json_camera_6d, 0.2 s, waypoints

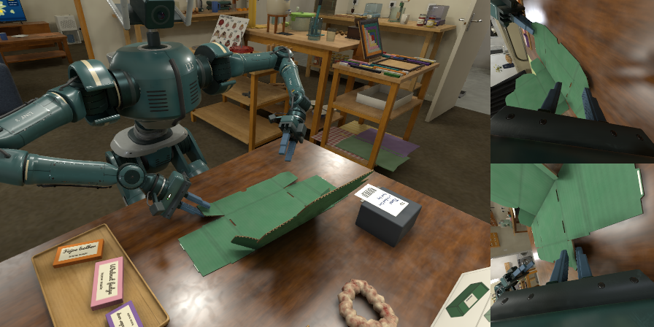R -115 124 787, 78 45 43, -53 84 8, 16. L 134 -30 961, -29 90 -33, 50 44 75, 40. Base. Camera 1314, 2 -84 -54
{"right": {"position": [-0.115, 0.124, 0.787], "rotation": [0.327, 0.297, -0.897, -0.533, 0.842, 0.084], "gripper": 0.016}, "left": {"position": [0.134, -0.030, 0.961], "rotation": [-0.816, -0.055, 0.576, 0.498, 0.440, 0.747], "gripper": 0.040}, "base": [0.000, 0.000, 0.000]}

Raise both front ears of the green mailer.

{"right": {"position": [-0.115, 0.124, 0.787], "rotation": [0.327, 0.296, -0.898, -0.533, 0.842, 0.083], "gripper": 0.000}, "left": {"position": [0.134, -0.029, 0.961], "rotation": [-0.816, -0.056, 0.576, 0.497, 0.440, 0.748], "gripper": 0.040}, "base": [0.000, 0.000, 0.001]}
